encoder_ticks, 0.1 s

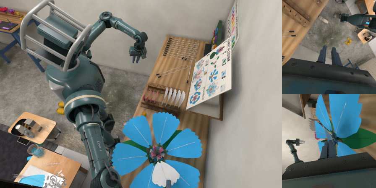R joints 58 89 -101 47 -2 92 -49, 312 -600 1010, 45 76 -48, -3 -52 -86, 2. L joints 103 38 -101 102 -74 99 -37, 412 182 1098, -20 16 -97, -96 15 22, 17. Torso joints 489. Base. Camera 180 -656 1877, 18 56 -81, 94 -34 -3
2704,3065,903,2578,2021,3096,1485,2,3223,2485,902,3214,1203,3173,1630,17,489,0,0,2048

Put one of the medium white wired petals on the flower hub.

2704,3064,903,2577,2021,3097,1485,15,3223,2485,902,3214,1203,3173,1630,17,489,0,0,2048
